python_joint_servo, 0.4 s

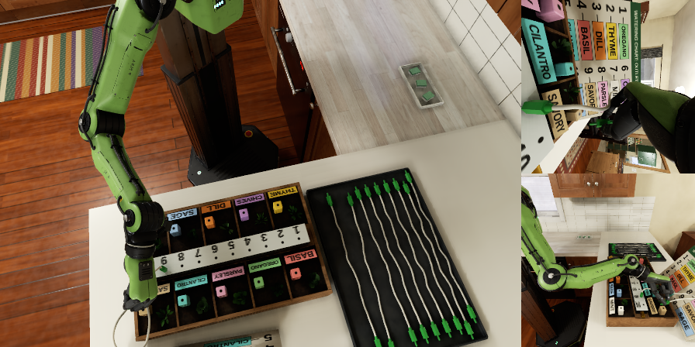R joints 10 52 80 -54 4, 506 -650 1086, -7 -75 -66, 98 -18 10, 0, tips 14 36 124, 22 56 126, 7 45 63, -10 43 56. Torso joints 876. Base. Camera 778 -454 1934, -33 28 -90, 68 74 -2
arm.servo_j([0.172, 0.902, 1.404, -0.940, 0.068])
arm.gripper.move(0.000)
arm.move_thumb(0.014, 0.036, 0.124)
arm.move_index(0.022, 0.056, 0.126)
arm.move_middle(0.007, 0.045, 0.063)
arm.move_ring(-0.010, 0.043, 0.056)
torso.move(0.876)
base.move(0.000, 0.000, 0.000)

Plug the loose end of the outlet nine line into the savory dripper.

arm.servo_j([0.209, 0.855, 1.288, -0.828, 0.036])
arm.move_thumb(0.017, 0.053, 0.118)
arm.move_index(0.019, 0.038, 0.118)
arm.move_middle(0.007, 0.044, 0.063)
arm.move_ring(-0.010, 0.042, 0.057)
